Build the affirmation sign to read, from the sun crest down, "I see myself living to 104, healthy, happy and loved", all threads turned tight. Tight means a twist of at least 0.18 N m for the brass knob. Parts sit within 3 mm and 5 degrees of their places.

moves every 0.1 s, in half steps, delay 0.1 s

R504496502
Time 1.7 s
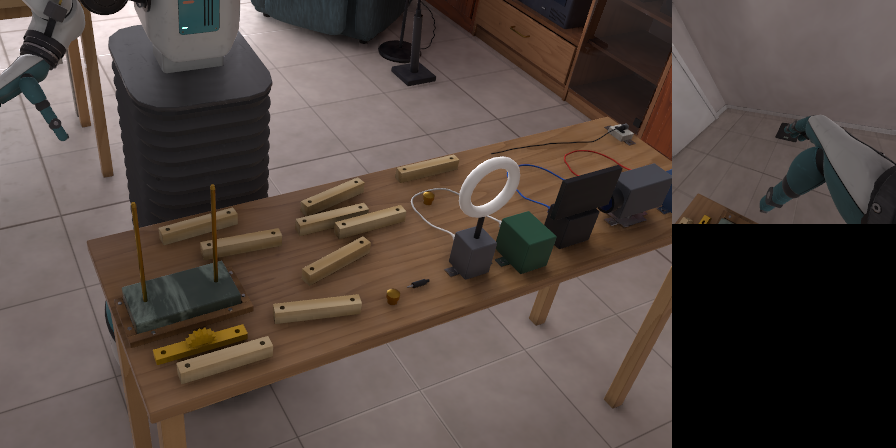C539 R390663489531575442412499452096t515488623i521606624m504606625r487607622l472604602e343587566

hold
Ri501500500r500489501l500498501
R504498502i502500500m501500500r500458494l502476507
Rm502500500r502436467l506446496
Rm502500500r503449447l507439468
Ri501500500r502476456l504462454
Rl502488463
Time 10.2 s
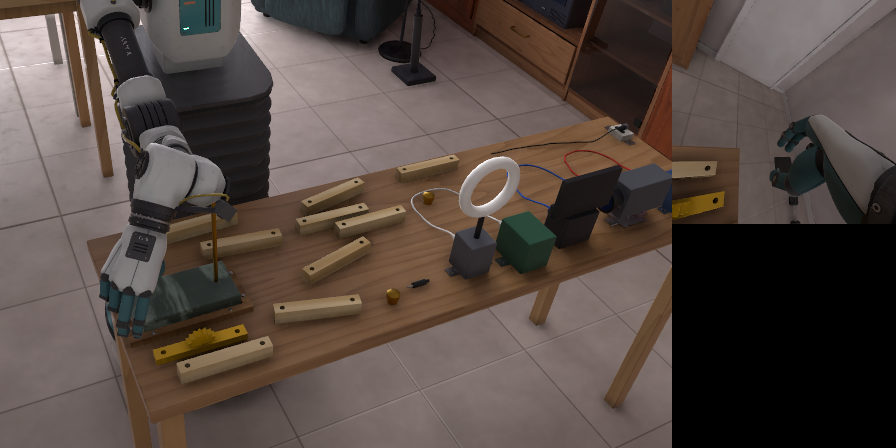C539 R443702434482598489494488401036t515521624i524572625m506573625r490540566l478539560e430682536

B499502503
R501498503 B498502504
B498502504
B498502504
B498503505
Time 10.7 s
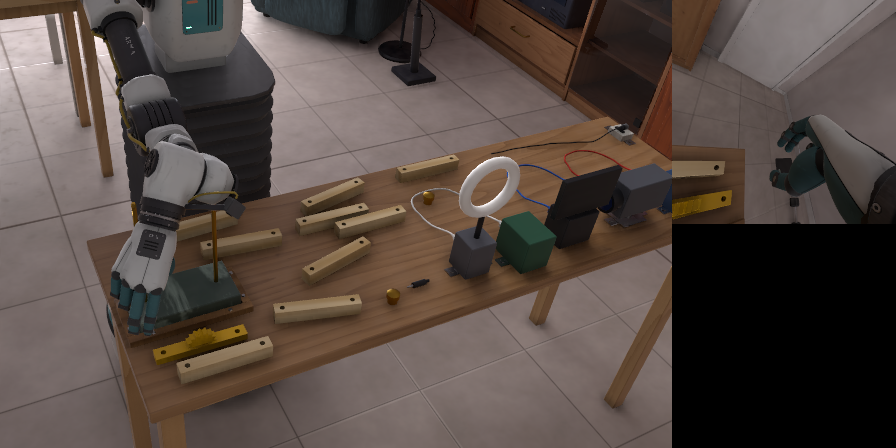C539 R447702436482598489495488401036t515521624i524572625m506573625r490540566l478539560e432682538

B497504506
B497504506
R500498500500500500500 B503497494
B505493488
B504494491
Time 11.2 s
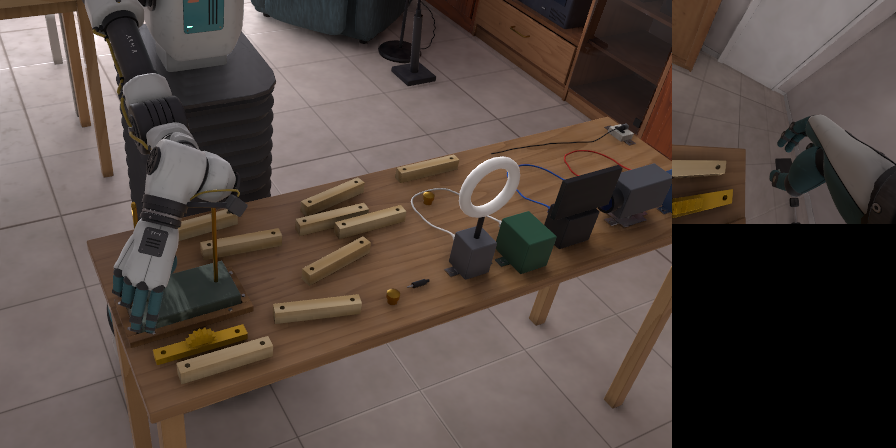C539 R446701436482598488494487401036t515521624i524572625m506573625r490540566l478539560e432682538

hold
hold
hold
hold
hold
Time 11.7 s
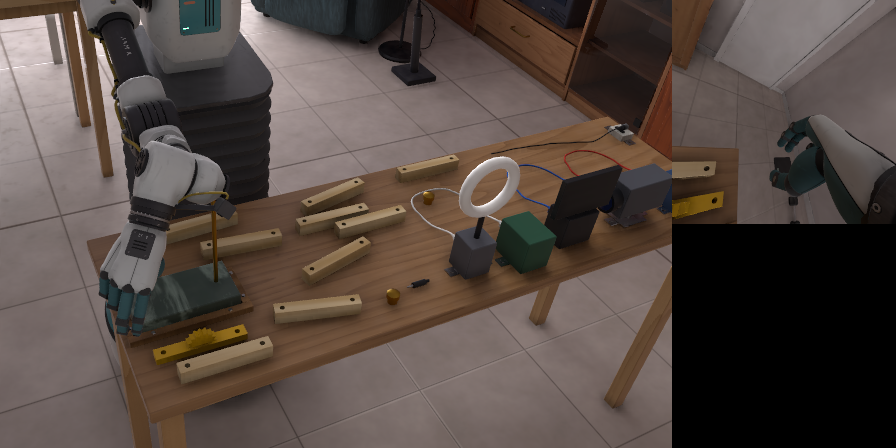C539 R443701435482598489493487401036t515521624i524572625m506573625r490540566l478539560e430682536

hold
hold
hold
hold
hold
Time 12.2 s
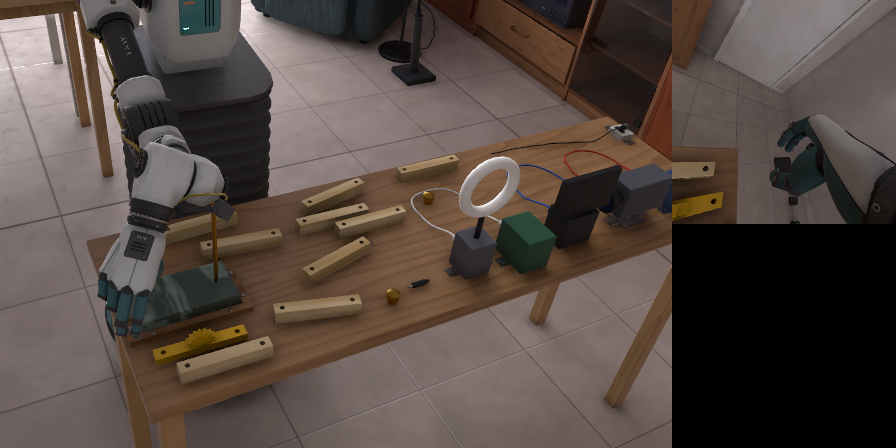C539 R443701434482598489493487401036t515521624i524572625m506573625r490540566l478539560e430682536

hold
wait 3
R501502503
R501516503e500518496
R501538503502500501500e501542494
R501554503e501562494
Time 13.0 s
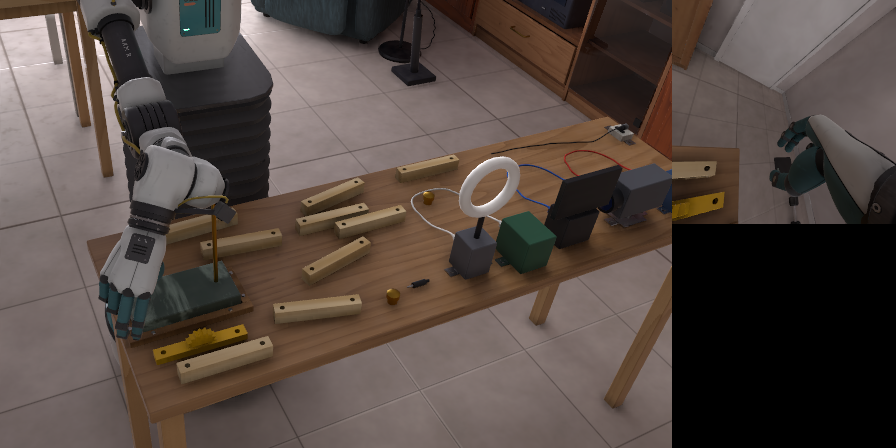C539 R443706434482598489493488401036t515521624i524572625m506573625r490540566l478539560e430686536

R500552500e501564494
R501560503e502568496
R505544503e505562494
R505508503498500499500e505546491
R503492506
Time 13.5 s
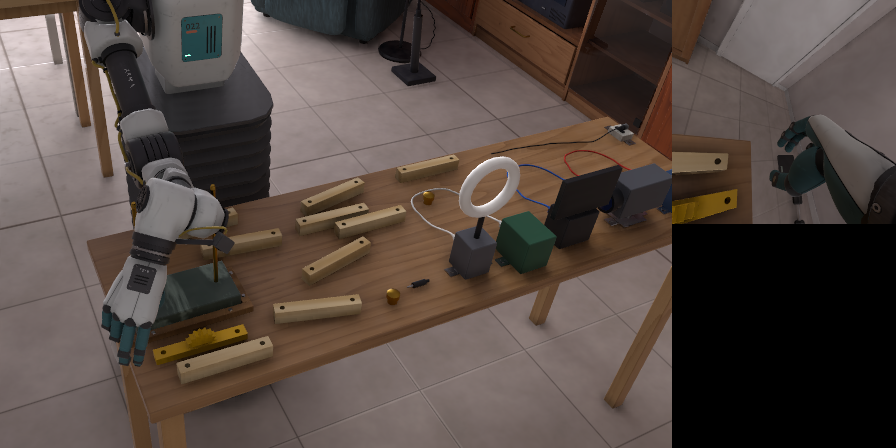C539 R442717434481598490493488401036t515521624i524572625m506573625r490540566l478539560e430699535

R503486506498500499500
hold
hold
hold
R513498509500498500500
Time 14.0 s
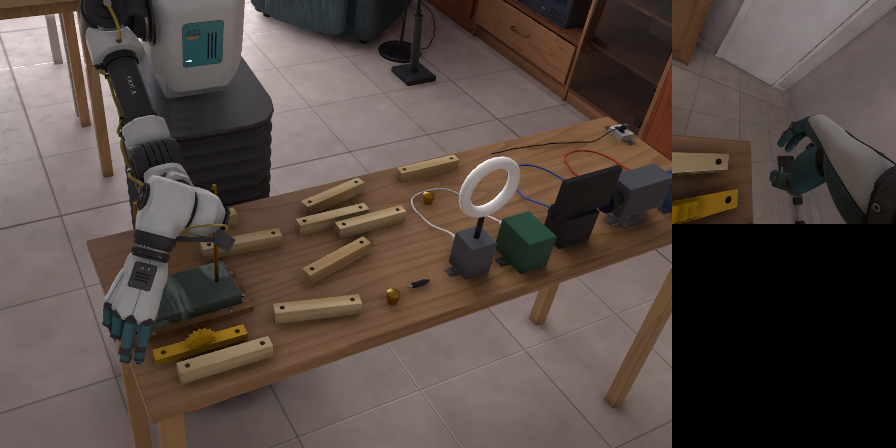C539 R443716434482598489493487401036t515521624i524572625m506573625r490540566l478539560e431702534

R528498519500496500500
R553498537500494500500
R574500549500492500500
R589502559502488501500
R594502562502488501500
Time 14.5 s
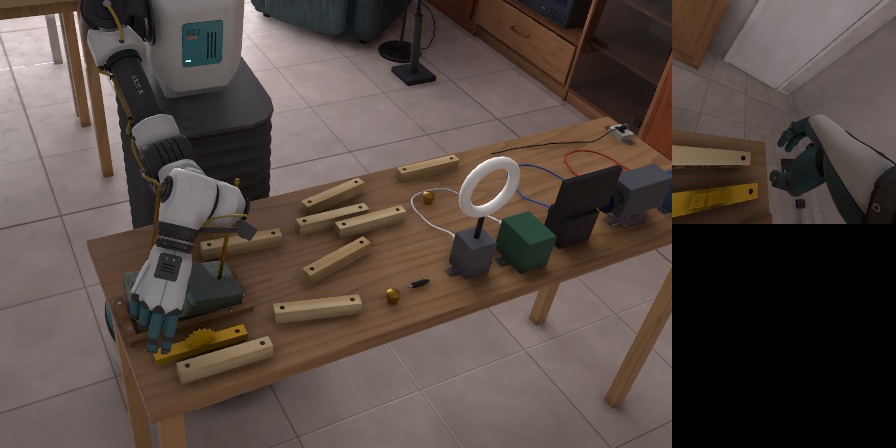C539 R455716442483598488498487401036t515521624i524572625m506573625r490540566l478539560e438704540

R497496501500500500500
R499498502500500500500
hold
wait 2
R499496502
R494494499
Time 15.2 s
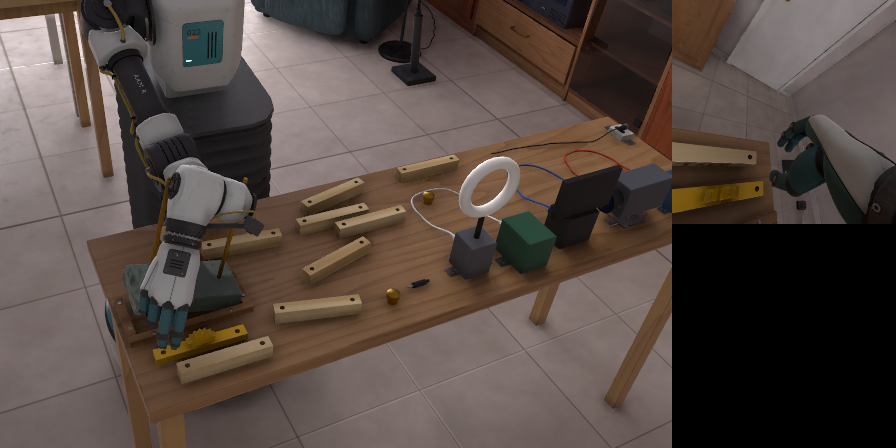C539 R454716442483598488498487401036t515521624i524572625m506573625r490540566l478539560e438704540

R488492498
R486490497
R492492498
hold
hold
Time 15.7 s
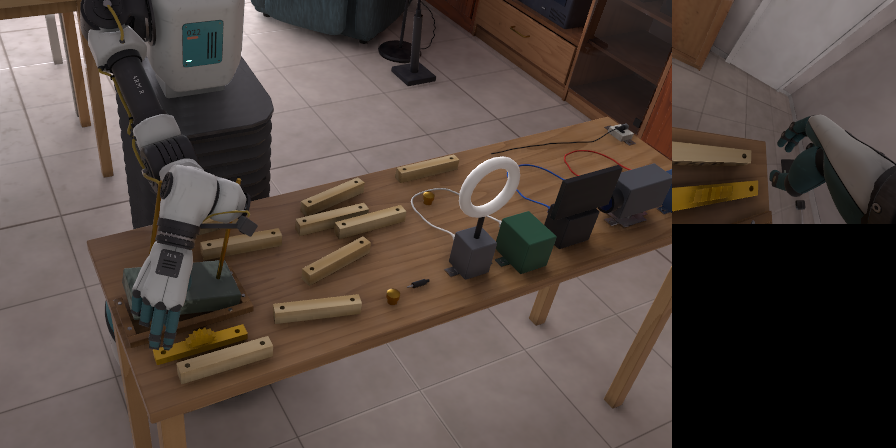C539 R451715441483598488498487401036t515521624i524572625m506573625r490540566l478539560e436704539

hold
R496496500
R490494497
R487494495
R487494495
R488494496
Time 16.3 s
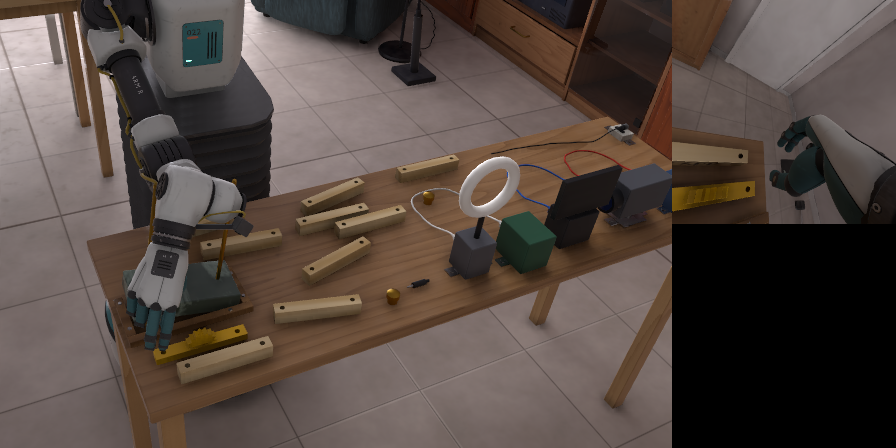C539 R450715440483598488498487401036t515521624i524572625m506573625r490540566l478539560e435704538

R488492496
R488492496
R487492495
R488492496
R488492496
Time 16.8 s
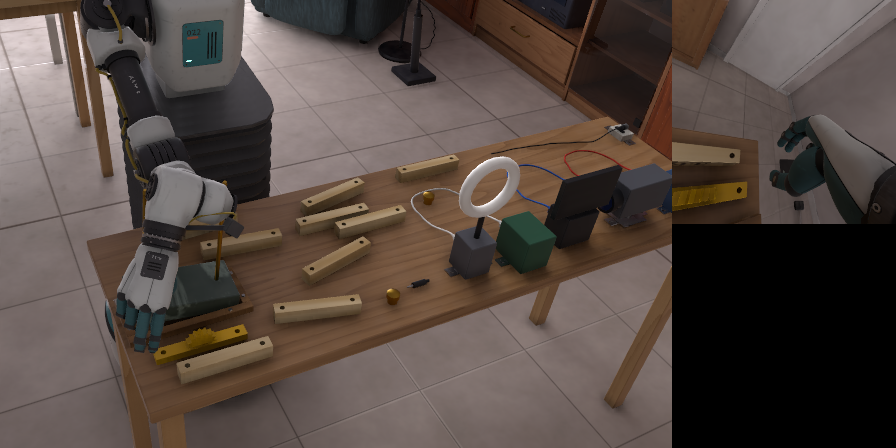C539 R446714438483598488498487401036t515521624i524572625m506573625r490540566l478539560e433704537

R488490496
R486490497
R486490497
R488490496
R488486496
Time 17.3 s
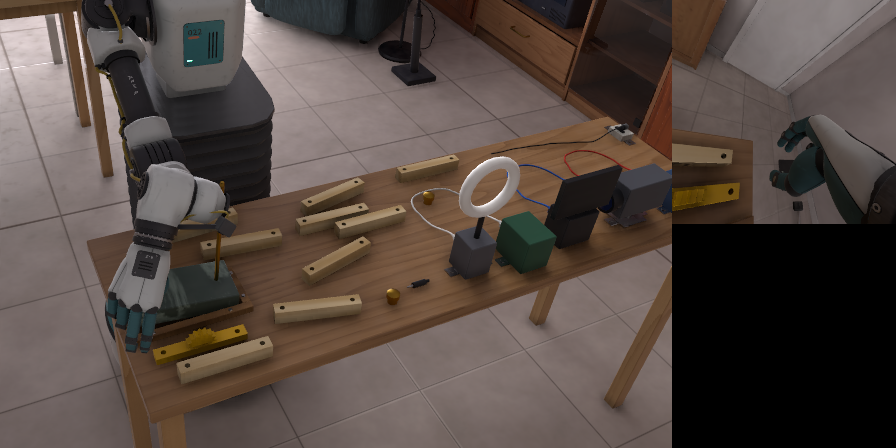C539 R443713437483598488498487401036t515521624i524572625m506573625r490540566l478539560e431704535

R488480496
R492466498
R494452499
R496442503
R496442503
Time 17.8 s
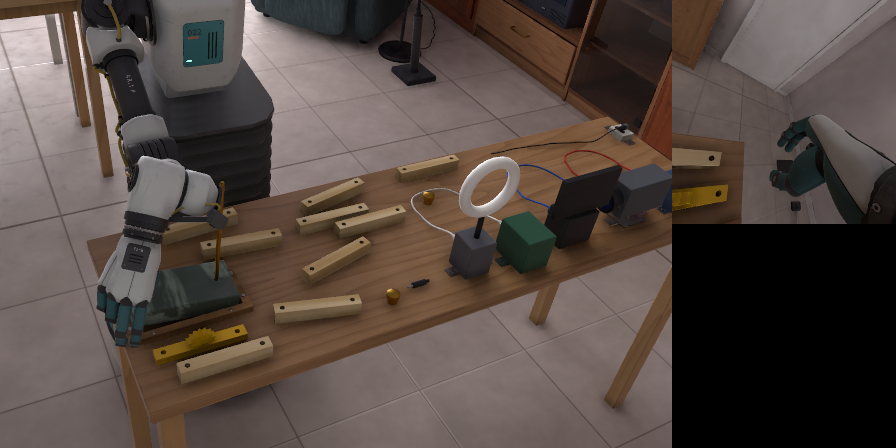C539 R441707436483598488498487401036t515521624i524572625m506573625r490540566l478539560e430701533

R499448502
R497456501
R499474502
R500488504
hold
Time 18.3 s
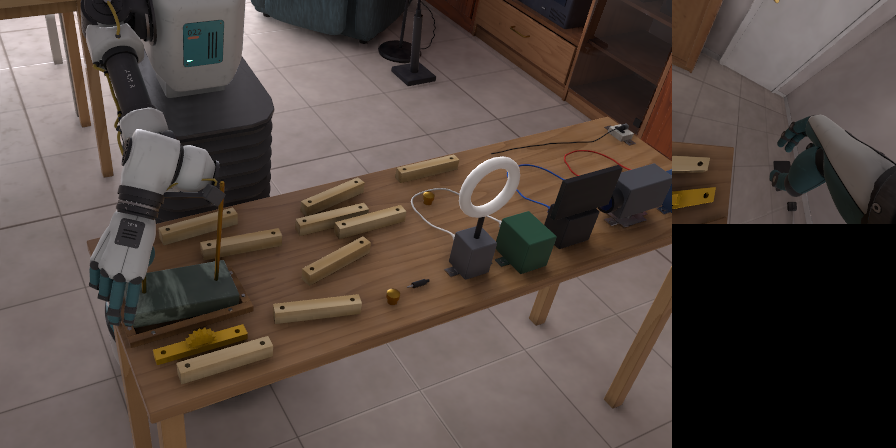C539 R440696435483598488498487401036t515521624i524572625m506573625r490540566l478539560e431695530

hold
R501496503
R500488504t500505500i500496500m500495500
R497474505499498497500
R492460512495492493500t500505500m500495500
R484452523489482487500t500504500i500496500m500495500
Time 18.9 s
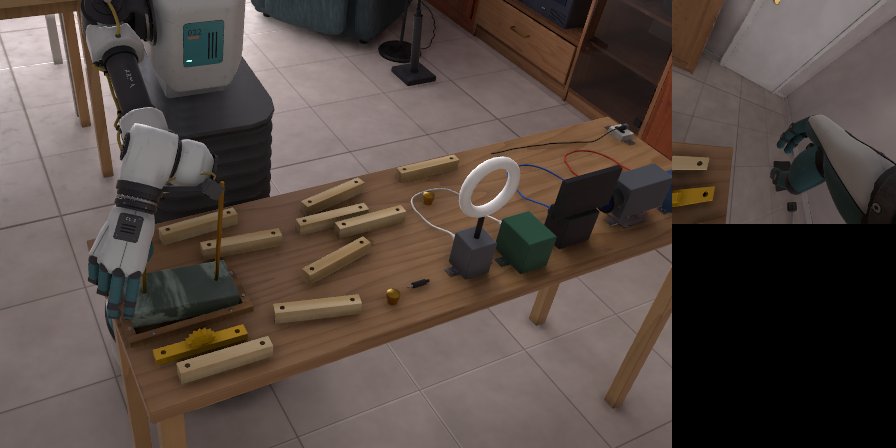C539 R440694436484598487499487401028t515526624i524569625m506568625r490540566l478539560e431695529

R476454533487476482500t500504500m500495500
R472458537486472479500t500504500i500496500m500495500
R473470540487472477500t500504500i500496500m500495500
R474484541489470478500t500504500i500496500m500495500
R475500543490470477500t500504500i500496500m500495500
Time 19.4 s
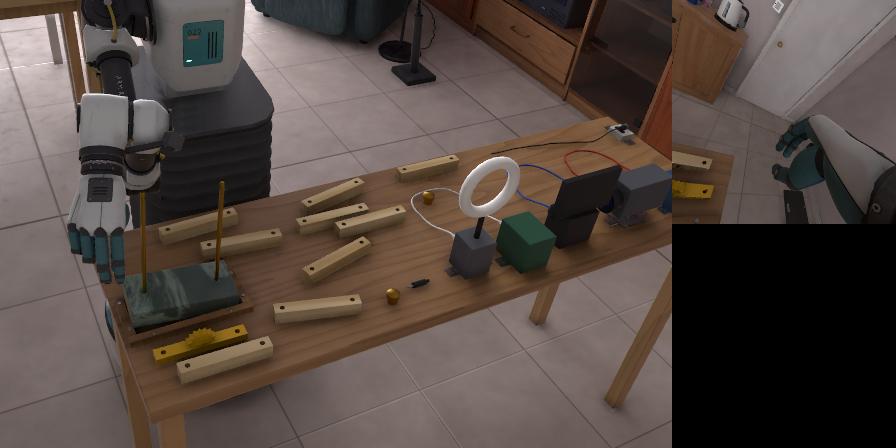C539 R434685443504597475517474405016t515531624i524564625m506561625r490540566l478539560e420702530

R474518545490470477500t500504500i500496500m500495500
R475536548492470476500t500504500i500496500m500495500
R477552549497468476500t500504500i500496500m500495500
R479566545501468476500t500504500i500496500m500495500
R482576540505468478500t500504500i500496500
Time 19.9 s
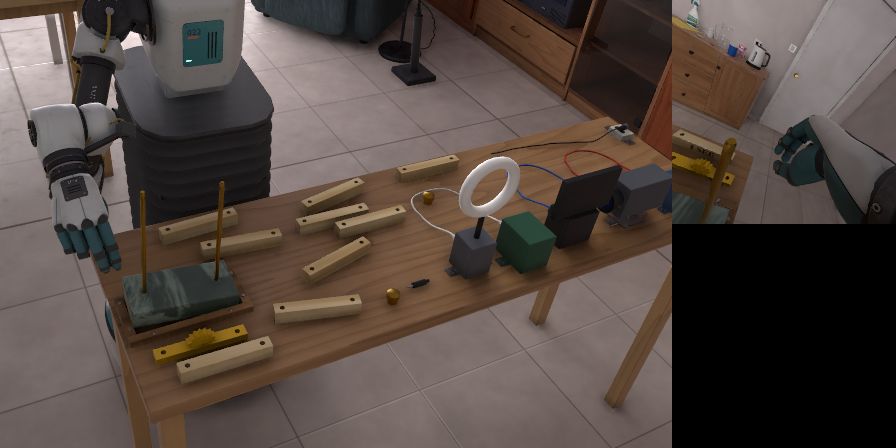C539 R429695455532591474536463415002t516538624i524557625m506553626r490540566l478539560e382717540

R483580532510468480500t499504500i500496500
R486582522515466481500t499504500i500495500
R487582511518468482500t500501499i500499500m500499499
R487582504521470486500t501506498i499498499m500497498r500500499l500500499
R488578501521472490500t501512496i499496498m500494497r500500497l501500497
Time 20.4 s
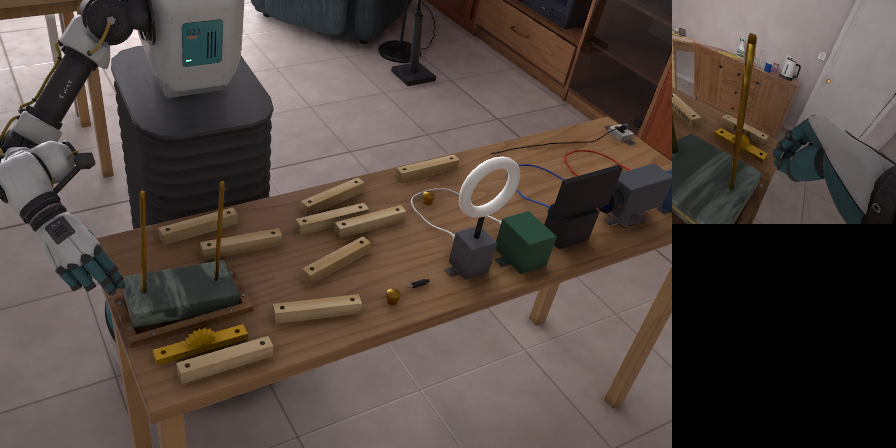C539 R426713461548587494552465422000t515541624i524553625m506551625r490540566l478539560e359715548

R494574499522472491500t502517494i498493497m499492496
R500564500519478494500t500508497i499497499m500496498r500500497l501501497
R504550502513484496500t500502500i500499500m500498500r500500497l501501497
R505530503507492499500r500500497
Rt500502499m500498499r500501498l500501498
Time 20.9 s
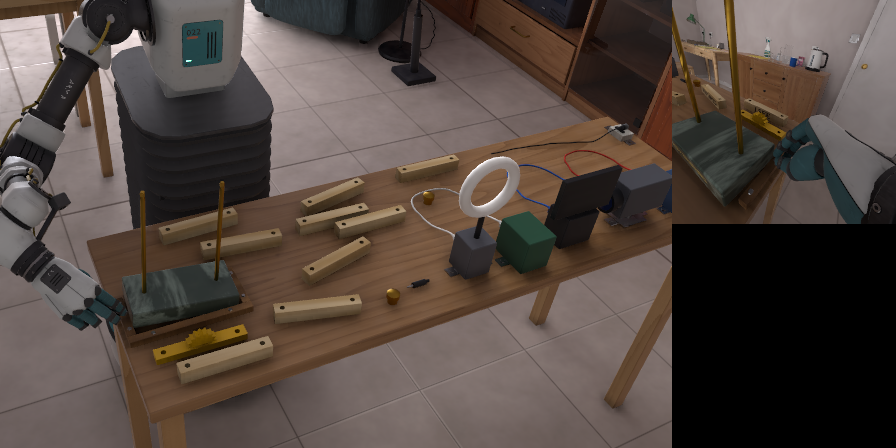C539 R425730461552584517565474429000t516543624i524553625m506550626r490540561l479540555e362714545

R503500504t500504498
Rr500502500l499500500
Rt500504499r500501500l500500501
hold
R505498503
R509498505
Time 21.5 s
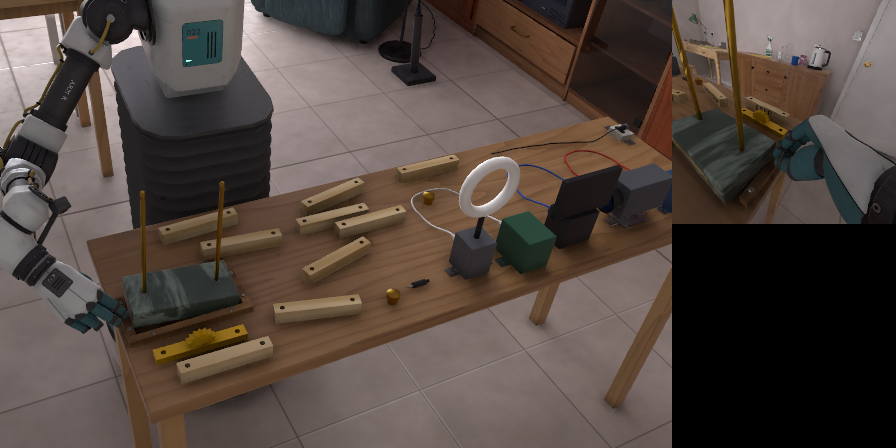C539 R426731462552584518565474429000t516543624i524553625m506550625r490541560l478541555e364715545

R513498505
R512498504
R512498504t500503498m499499499
R513498505
R513498505
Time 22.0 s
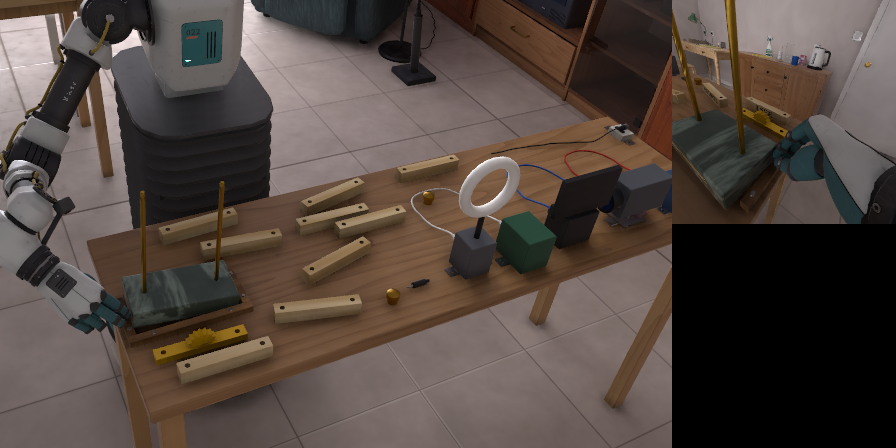C539 R427731461552584517565474429000t515542624i523550624m506550625r490541560l478541555e366715545

R513500505t500504499m500499500
R515500506
R515500506m500499500
R518502505
R518502505t501505498i501505502m500499499
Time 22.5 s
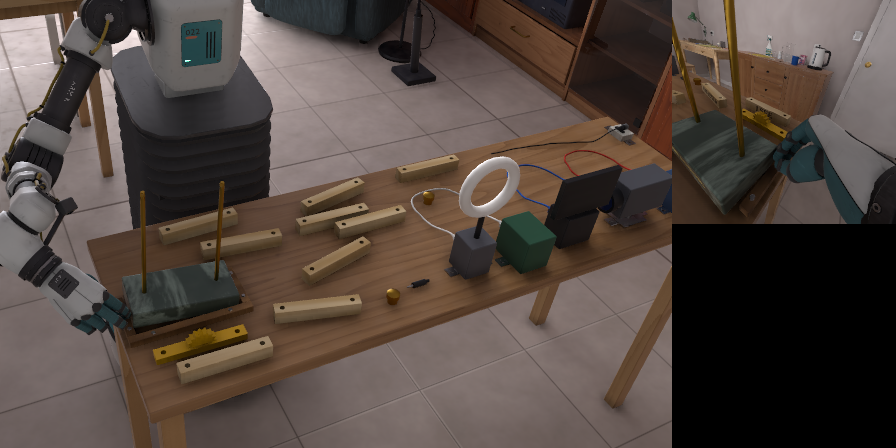C539 R428731461552584517565474429000t514540624i522547623m506550625r490541560l478541555e367716544

hold
Rt501505498
Ri502507502
hold
hold
R514500507t501504498i502507503
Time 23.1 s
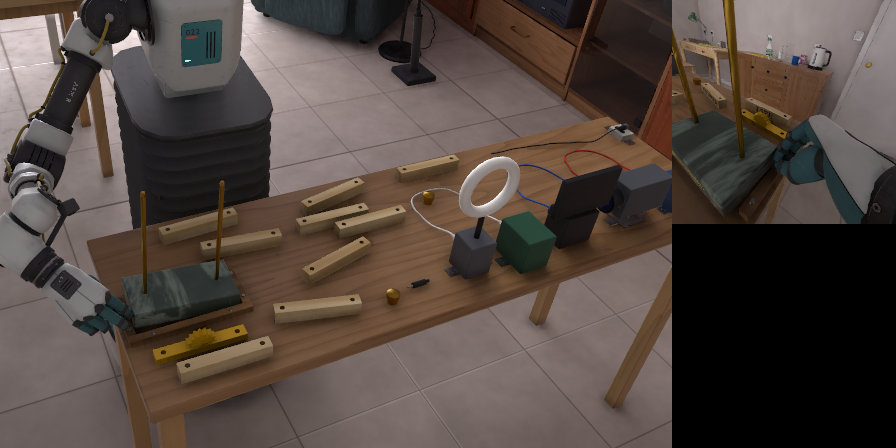C539 R429731461552584517565474429000t514540624i522547622m506549624r490541560l478541555e368716544

R516496504
R516492504
R516492504
R519492503
R519494503i503508503
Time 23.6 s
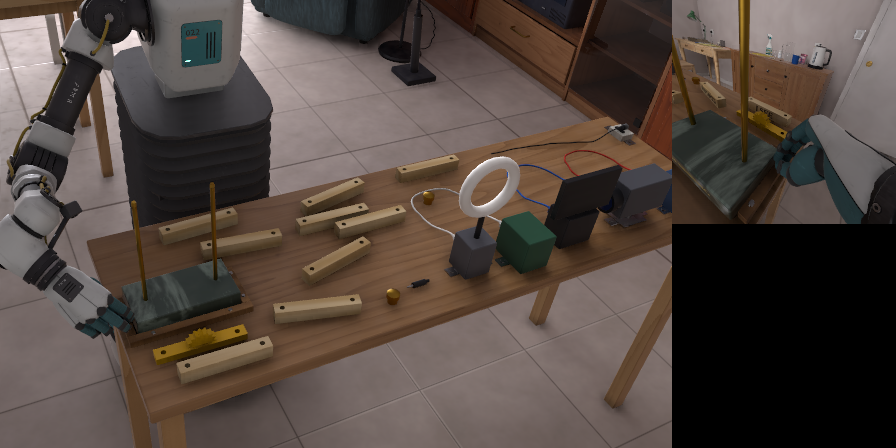C539 R430732460551584517565475429000t513539623i522546622m506549624r490541560l478541555e369717544

R519494503t501504499i503509504
R521494504
Rt501504499
hold
hold
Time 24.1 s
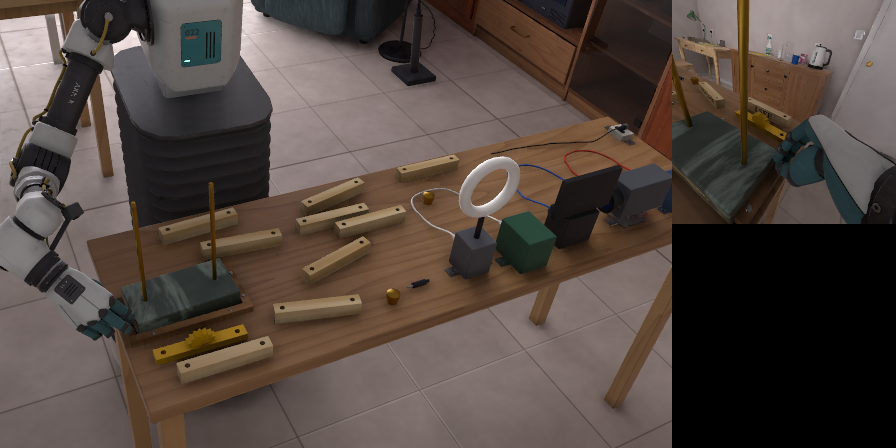C539 R431732459551584517565475429000t512538624i521543621m506549624r490541560l478541555e371717543

R501492503t501502499i504514505m501501500r500500501l501499500
R489490499500500500500t501492501i505521506m501511502r500500502l501499502
R482476495t500482500i504529505m501521501r500499505l500499504
R480466494t500479500i503522503m500519500r500499505l500499504
R479462496t501486500i500516500m500514500r500499503
R483466498t501495500i499506500
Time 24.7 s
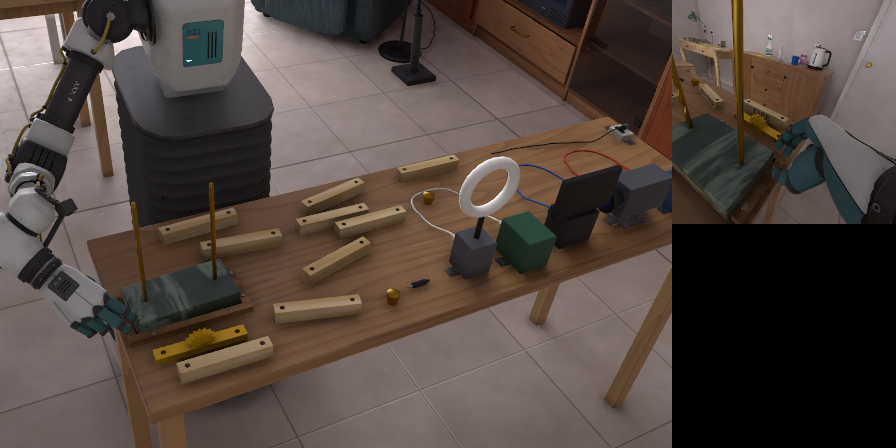C539 R428729458551584517566475429029t513523624i526569626m507567625r490540565l479539558e369714542

R489476499i499503500
Ri499500500
Rt501501500
Ri499499500
hold
R504492502498502499500t500502500i500498499m500498499
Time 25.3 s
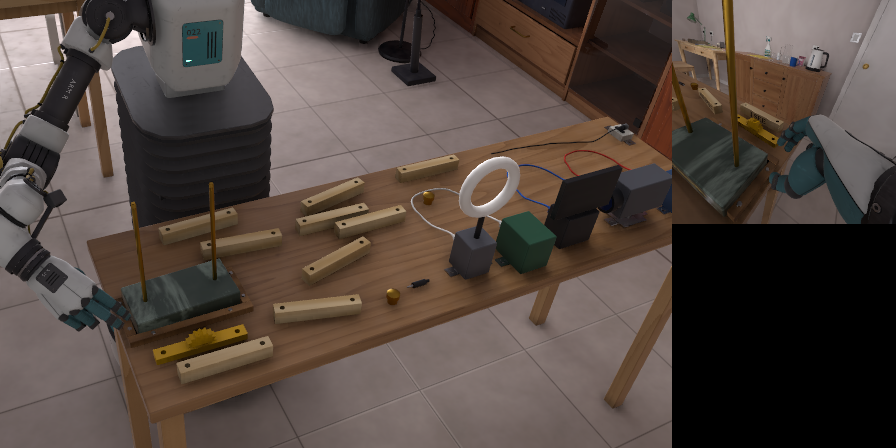C539 R426724457551584517565475429040t515519624i524574626m507573626r490540566l479539559e366712541

R507486499496506500500t501508499i499495499m499496499r500500499l500500499
R513474497490510502500t501502500i500498499m500498499r500500501l500500501
R519462494484516501500t501506499i499496499m500497499r500500499l500500499
R520452492479520501500t500498501i500502501m500502501r500500501l500500501
R521444490474524502500i500502501
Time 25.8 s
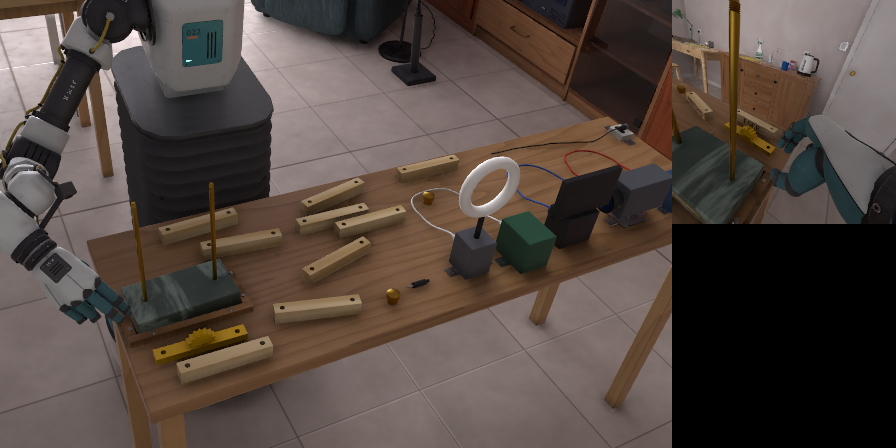C539 R428719456552585506559469426030t516524623i523570624m506569624r490540565l478539559e366713542

R518442487473526504500m500503501
R516440486475528505500
R511442483476530508500
R506444483475530509500
R503446481477530510500
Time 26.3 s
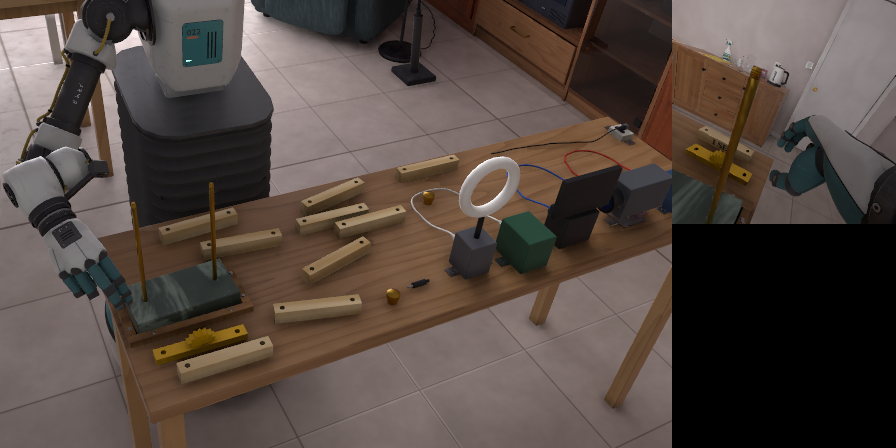C539 R431705450545585473541454422036t515522625i524572626m506572625r490540566l478539560e375719544

R498446481478530511500
R495446479482532513500
R491448478484532514500
R490450477485532517500
R488452476486534518500
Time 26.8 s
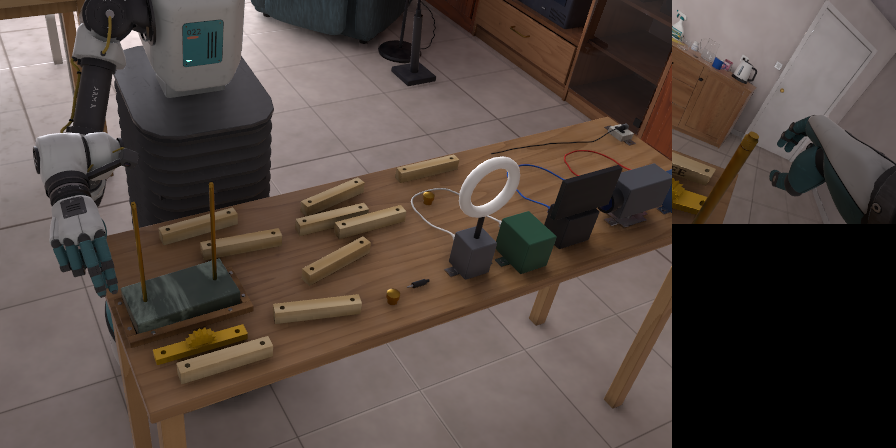C539 R429693444528583452527445421036t515522625i524572626m506572625r490540566l478539560e389721542

R490452477489534517500
R491454475493534519500
R491454475494534520500
R492456476495532518500
R495464479497528514500
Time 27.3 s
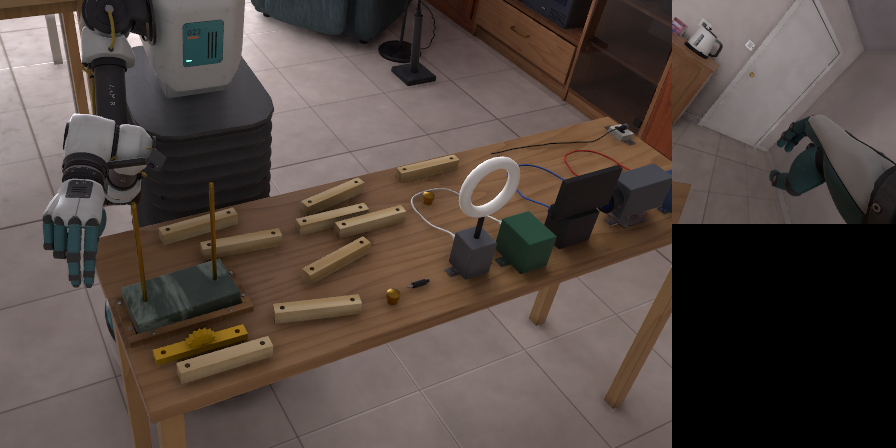C539 R426682436499582442512443419036t515522625i524572626m506572625r490540566l478539560e409716537

R496474487499520511500
R499482493501512507500
hold
hold
hold
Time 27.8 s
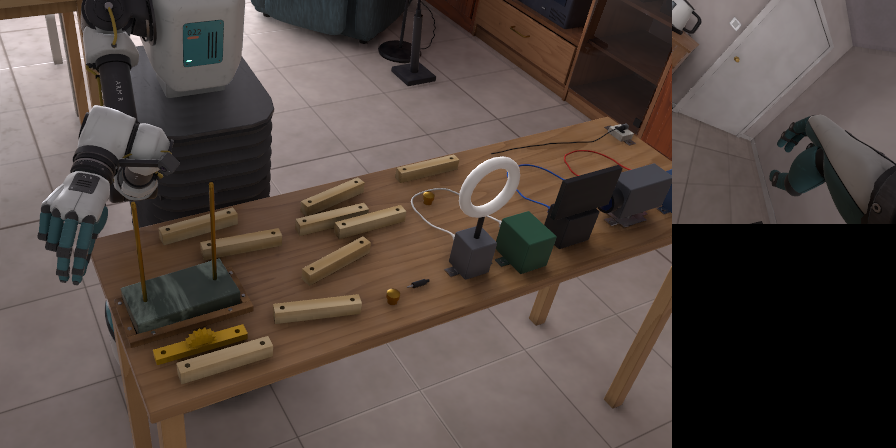C539 R424678433487581443506443418036t515522625i524572626m506572625r490540566l478539560e418710534

B499501501
B495506510
B488516525
R504492509 B480526542
B473534555
